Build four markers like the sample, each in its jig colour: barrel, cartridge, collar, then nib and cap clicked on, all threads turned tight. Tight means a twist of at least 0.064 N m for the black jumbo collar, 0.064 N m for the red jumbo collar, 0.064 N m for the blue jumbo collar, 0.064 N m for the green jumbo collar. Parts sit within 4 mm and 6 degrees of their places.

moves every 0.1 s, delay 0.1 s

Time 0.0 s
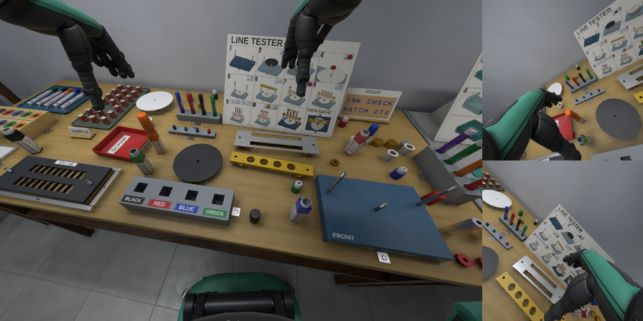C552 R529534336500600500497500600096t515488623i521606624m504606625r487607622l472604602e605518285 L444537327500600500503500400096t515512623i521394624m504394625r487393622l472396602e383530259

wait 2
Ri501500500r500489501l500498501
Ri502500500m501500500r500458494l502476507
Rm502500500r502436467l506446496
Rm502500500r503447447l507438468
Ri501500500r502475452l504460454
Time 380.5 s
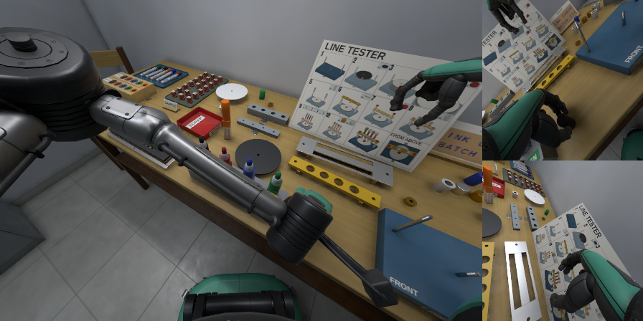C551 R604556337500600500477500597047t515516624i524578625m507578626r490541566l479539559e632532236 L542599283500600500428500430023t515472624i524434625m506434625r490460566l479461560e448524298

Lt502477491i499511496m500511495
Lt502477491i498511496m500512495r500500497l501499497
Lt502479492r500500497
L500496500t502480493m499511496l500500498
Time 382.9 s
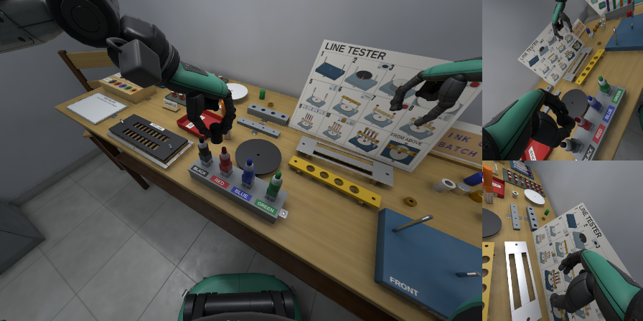C551 R604556337500600500477500597047t515516624i524578625m507578626r490541566l479539559e632532236 L488556320501600500414501448018t516469623i523436625m506435625r490457556l478458551e391521270

L481504512
L490505506
L496503503
L498502502
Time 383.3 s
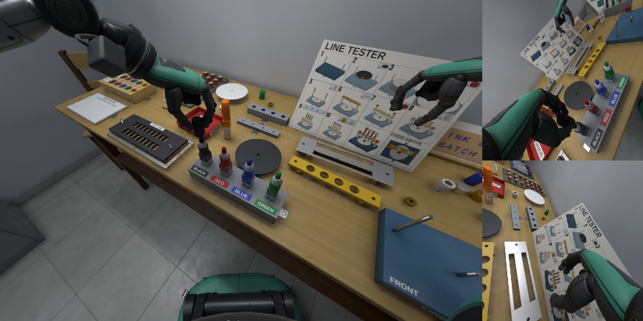C551 R604556337500600500477500597047t515516624i524578625m507578626r490541566l479539559e632532236 L479558326500600500413500451018t516469623i523436625m506435625r490457556l478458551e389524267

hold
hold
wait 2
L501499500500501500500
hold
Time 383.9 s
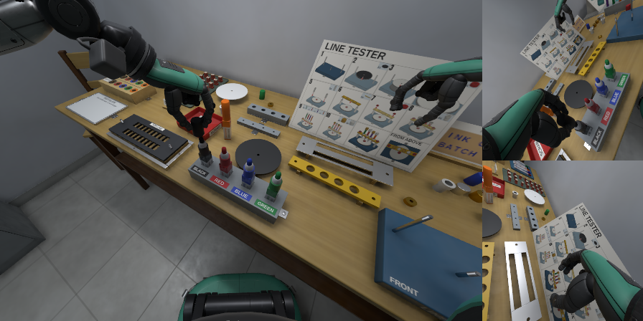C551 R604556337500600500477500597047t515516624i524578625m507578626r490541566l479539559e632532236 L478558326500600500413500451018t516469623i523436625m506435625r490457556l478458551e389524267

L500500499
hold
hold
L499502500501500498500
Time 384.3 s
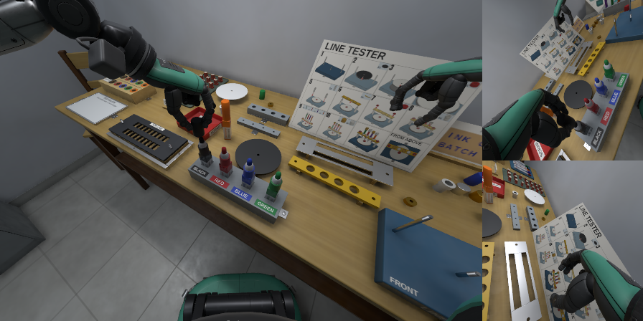C551 R604556337500600500477500597047t515516624i524578625m507578626r490541566l479539559e632532236 L478558326500600500413500451018t516469623i523436625m506435625r490457556l478458551e389524267

L499505501501500496500
L499506500
L500506500500500498500
L500509500
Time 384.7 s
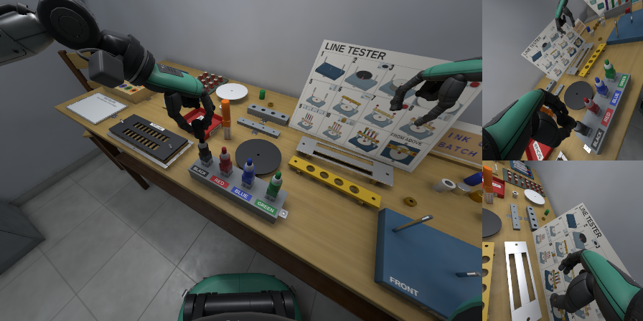C551 R604556337500600500477500597047t515516624i524578625m507578626r490541566l479539559e632532236 L478560327503600501413503451018t516469623i523436625m506435625r490457556l478458551e387525266

L500511500
L500510500
L500510500t500478492m500512495
L500509500
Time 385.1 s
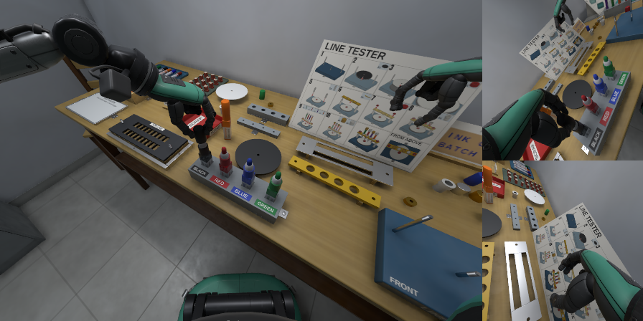C551 R604556337500600500477500597047t515516624i524578625m507578626r490541566l479539559e632532236 L478565327504600501413504451018t516469623i523436625m506435625r490457556l478458551e387527265

L500508500
L500506500
L499505499e500497499
L499503499e500496499
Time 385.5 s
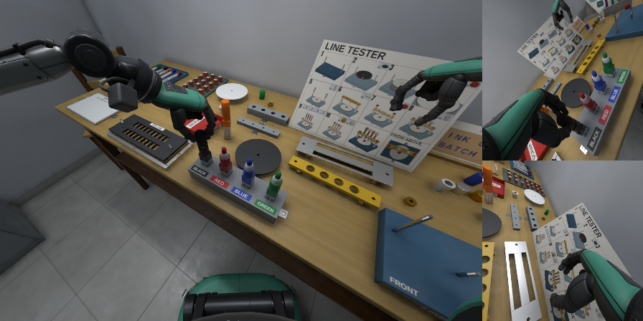C551 R604556337500600500477500597047t515516624i524578625m507578626r490541566l479539559e632532236 L478568327504600501413504451018t515469623i523436625m506435625r490457556l478458551e387528265

L500501500e499500499
hold
hold
hold
Lt501488497i499506499m500506498
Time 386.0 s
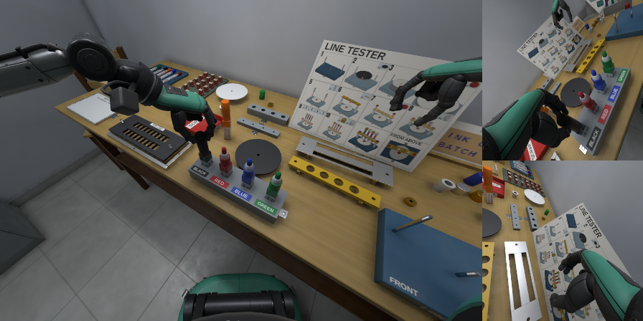C551 R604556337500600500477500597047t515516624i524578625m507578626r490541566l479539559e632532236 L478569327505600501413504451018t515469623i523436625m506435625r490457556l478458551e387528265

Lt499500500i500501500m500501500
Lt500501500i500499500m500499500
Lt500501500i500498500m500498500
Lt500501500i500497500m500498500
Lt500502500i500497500m500497500
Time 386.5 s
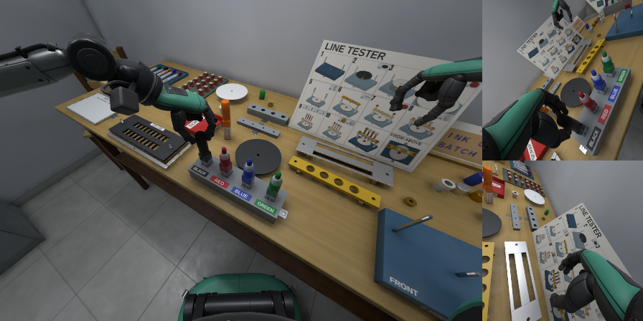C551 R604556337500600500477500597047t515516624i524578625m507578626r490541566l479539559e632532236 L478569327505600501413504451022t514471624i523435625m506434625r490457556l478458551e387528265

Lt500509500i500492500m500493500r500502504l501502502
Lt500508500i500494500l500501503
Lm500496500r500502507l501502505
Lr500500504l500501503
